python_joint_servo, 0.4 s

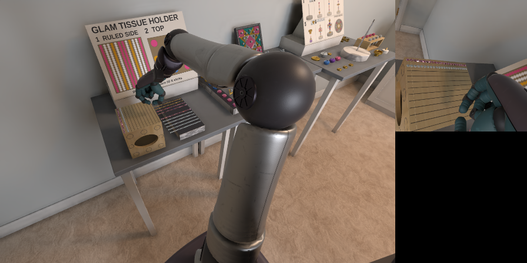R joints 49 20 41 85 18 59 -63, 553 -52 165, 0 -3 -100, 72 70 -2, 0, tips 17 36 106, 18 58 108, 7 43 74, -9 40 66, -21 39 59. Torso joints 491. Base. Camera 10 109 579, 59 -38 -71, -54 -84 0
arm.servo_j([0.851, 0.351, 0.712, 1.476, 0.319, 1.038, -1.108])
arm.gripper.move(0.000)
arm.move_thumb(0.017, 0.036, 0.106)
arm.move_index(0.018, 0.058, 0.108)
arm.move_middle(0.007, 0.043, 0.074)
arm.move_ring(-0.009, 0.040, 0.066)
arm.move_little(-0.021, 0.039, 0.059)
torso.move(0.491)
base.move(0.000, 0.000, 0.000)

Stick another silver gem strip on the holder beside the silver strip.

arm.servo_j([0.934, 0.232, 0.589, 1.756, 0.394, 0.656, -0.890])
arm.move_middle(0.006, 0.043, 0.074)
arm.move_ring(-0.010, 0.040, 0.065)
